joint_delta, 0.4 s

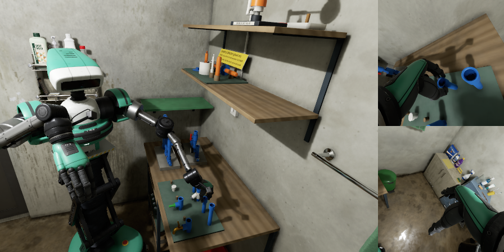R joints 92 48 -61 97 -113 94 -138, 536 -206 501, 0 0 -100, 100 0 0, 96, tips 15 -12 123, 21 106 124, 4 106 125, -13 107 122, -28 104 102. L joints 71 30 -93 49 49 -83 115, 586 362 109, -1 1 -100, -9 -100 -1, 25, tips 15 -25 125, 24 -65 126, 6 -65 125, -10 -40 66, -22 -39 59. Torso joints 387. Base. Camera 1085 -368 939, -61 68 -42, 72 69 7

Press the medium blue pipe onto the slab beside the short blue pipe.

L499502500502500500501482t501483495i499508498m500506497r500500497l501499498 B500500500
